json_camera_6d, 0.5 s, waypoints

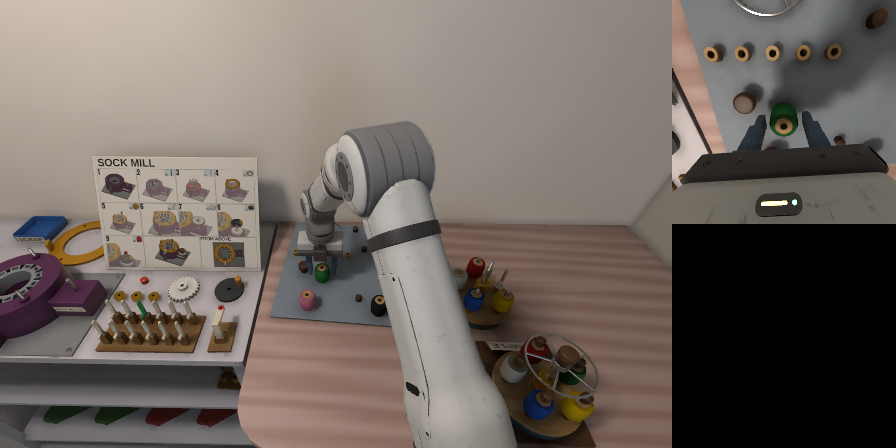R -37 122 888, 1 76 65, 100 1 -2, 51. Base. Camera 721, 0 -76 -65
{"arm": {"position": [-0.037, 0.122, 0.888], "rotation": [0.021, -0.654, 0.756, 1.000, 0.009, -0.020], "gripper": 0.051}, "base": [0.000, 0.000, 0.000]}

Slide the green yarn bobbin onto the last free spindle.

{"arm": {"position": [-0.034, 0.113, 0.880], "rotation": [0.021, -0.654, 0.756, 1.000, 0.010, -0.020], "gripper": 0.037}, "base": [0.000, 0.000, 0.000]}
